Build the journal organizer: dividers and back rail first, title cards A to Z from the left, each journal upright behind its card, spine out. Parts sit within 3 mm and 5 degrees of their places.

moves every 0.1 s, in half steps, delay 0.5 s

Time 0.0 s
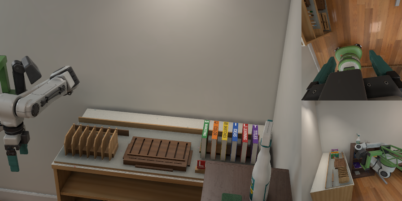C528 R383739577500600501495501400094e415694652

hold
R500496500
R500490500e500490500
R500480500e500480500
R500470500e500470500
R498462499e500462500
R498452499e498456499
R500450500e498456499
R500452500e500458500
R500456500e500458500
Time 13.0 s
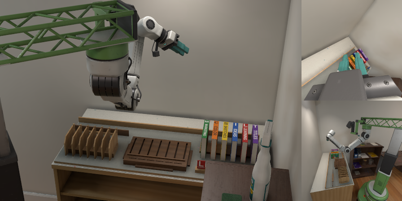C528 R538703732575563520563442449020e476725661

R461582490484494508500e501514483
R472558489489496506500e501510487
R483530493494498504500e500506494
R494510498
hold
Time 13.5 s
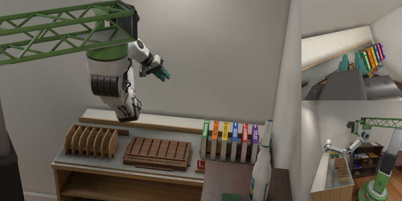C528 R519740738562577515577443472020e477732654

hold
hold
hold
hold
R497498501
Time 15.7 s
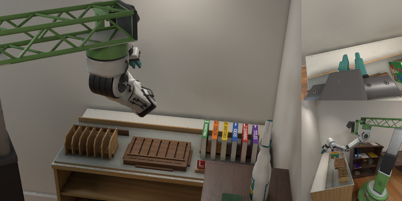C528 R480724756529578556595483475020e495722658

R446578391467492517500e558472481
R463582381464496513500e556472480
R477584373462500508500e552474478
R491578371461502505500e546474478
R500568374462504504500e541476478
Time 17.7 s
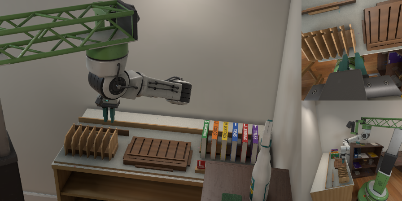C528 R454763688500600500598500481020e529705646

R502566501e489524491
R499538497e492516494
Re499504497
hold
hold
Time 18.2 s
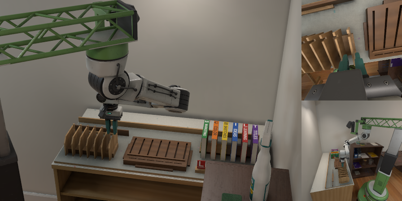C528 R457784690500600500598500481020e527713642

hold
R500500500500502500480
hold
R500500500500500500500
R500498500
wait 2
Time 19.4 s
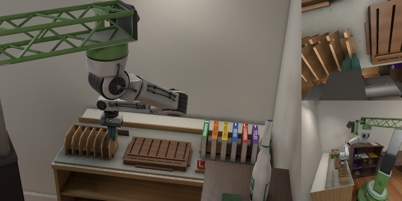C528 R457789690500600500598500480005e526715641

R574466494e552466463
R601482492e562462445
R609492489e560464438
R613498488e555466434
R613500488e549468434
R613498488e542468435
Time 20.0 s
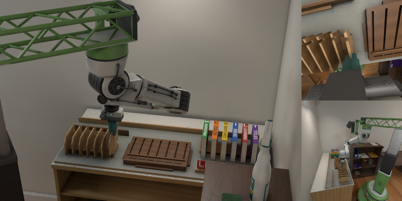C528 R462780689500600500598500480005e532710638

R613500488e537468437
R612500490e533466442
R612498490e529466447
R612498490e523472451
R612498490e519472454
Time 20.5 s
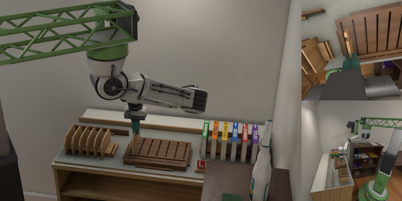C528 R490779686500600500598500481005e546701621

R612500490e516474461
R609502489e514474467
R584512491
R556520495
R528516496
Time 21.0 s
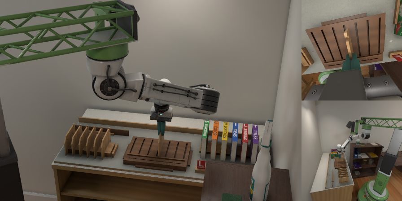C528 R520779683500600500598500481005e553693607

R510506498
hold
hold
hold
hold
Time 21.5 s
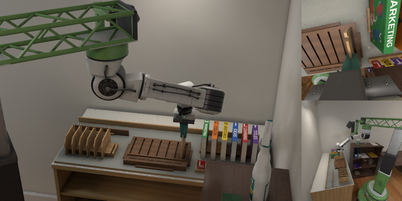C528 R542781681500600500598500481005e554691603

R500500500
R500504500
R500508500
R500512500
R500516500500502500500
R498518499
R498510499
R498502499502502501500
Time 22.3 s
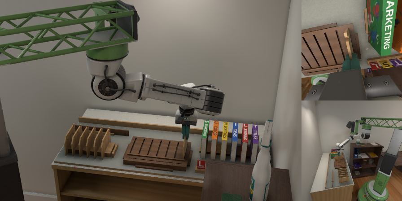C528 R542782681500600500598500481005e554692603

hold
hold
R499502502499502502515
hold
hold
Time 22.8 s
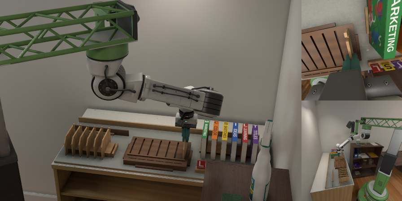C528 R542786681501600500598499480005e553694603

R498502499502502501500
hold
hold
hold
hold
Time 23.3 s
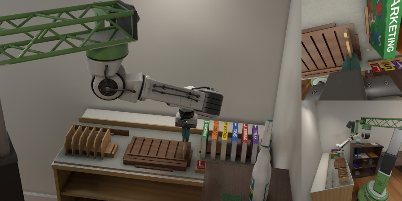C528 R542786681500600499598500480011e553694603

R500462500
R493430501e513458495
R456434506e510464506
R412464509e500492522
R387488512e490518535
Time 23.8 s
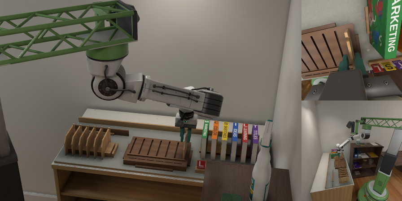C528 R542786681500600500598500479020e553694603

R384500513e485526541
R384506513500498500500e481528551
R382506512e477530555
R382506512e471534559
R382508512e466538562
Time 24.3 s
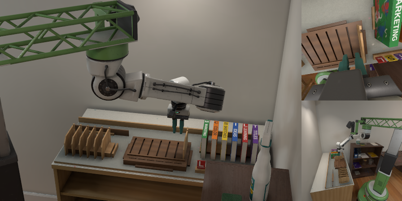C528 R527774683500600500598500479020e554690606

R384508513e462536566
R384506513
R382506512
R382506512500498500500
R384506513e436530571
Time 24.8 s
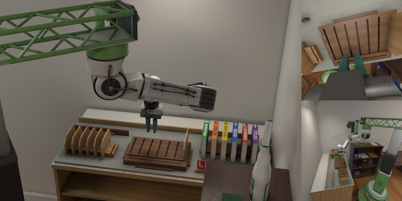C528 R497776686500600500598500480020e548698620

R387508512e432526569
R396518511e432530559
R412532509e436534545
R446546506e455530520
R480554502e476526501
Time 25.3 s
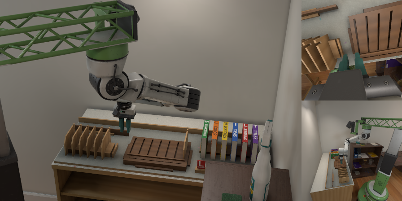C528 R466778690500600500598500480020e534708638

R500536500
R501514498
hold
hold
hold
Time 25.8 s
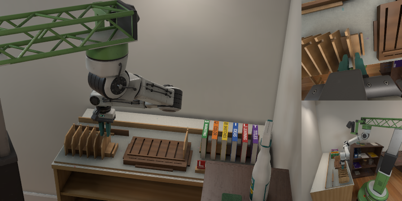C528 R448787692500600500598500480020e520715648

R500500500500500500480
hold
hold
R500498500
hold
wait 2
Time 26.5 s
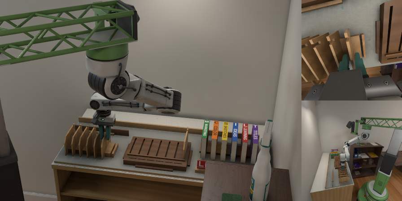C528 R448789692500600500598500480020e520716647

hold
hold
hold
R500468500
R506442500
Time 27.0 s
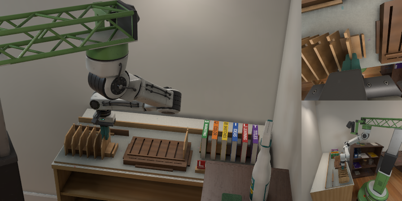C528 R448789692500600500598500480005e520716647

R538446496e537468489
R575470492e557468467
R599484491e567470448
R606490490e567470439
R610492489e562468435
R611496488e557468435
R611500488e551468435
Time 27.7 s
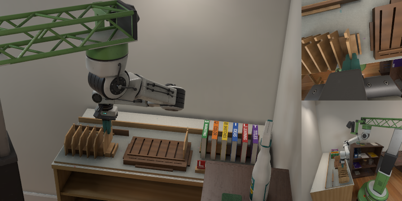C528 R456780691500600501598500480005e527711644

R610500489e546468437
R612498490e539470438
R610500489e535468441
R610498489
R610498489
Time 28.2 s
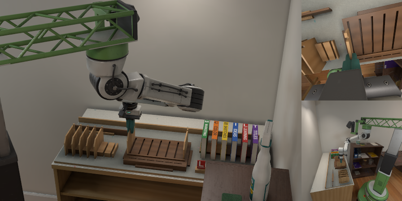C528 R484778688500600500598500481005e543703628

R610498491
R605502492e517472464
R582512491
R555520493
R525518497
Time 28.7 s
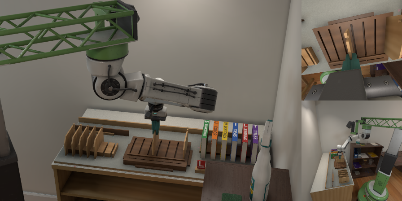C528 R513778685500600500598500481005e551695612

R509506499
hold
hold
hold
R500506500
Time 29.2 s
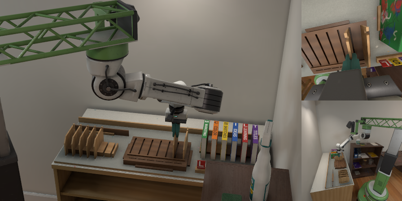C528 R532781683500600500598500481005e553692606

R500514500
R500520500500498500500
R500520500
R500512500500498500500
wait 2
R500502500500498500515
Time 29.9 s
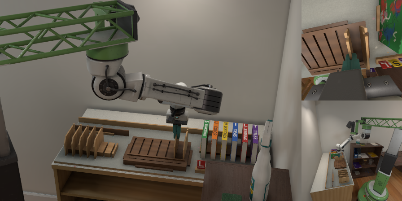C528 R532783683500600500598500481005e553694606

hold
hold
hold
hold
hold
hold
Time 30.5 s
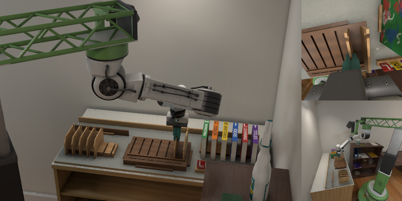C528 R532786683500600500598500482006e552695606

hold
R498462499
R491430501e515456495
R456434506
R414464508500502500500
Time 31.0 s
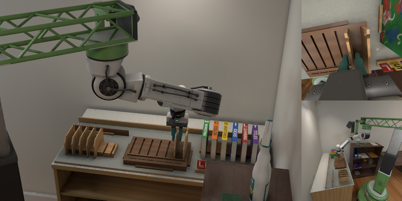C528 R532786683500600500598500482020e552695607

R389488512
R384500513e480524552
R384506513
R385506511
R385508511
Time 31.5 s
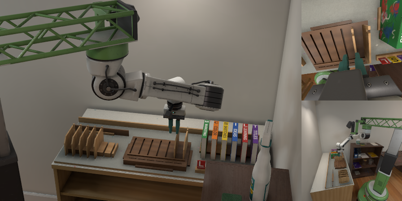C528 R523775684500600500598500482020e554690608

R385506511e457534567
R385506511e454530570
R384506513e447532571
R384508513e439536570
R384506513e433534568
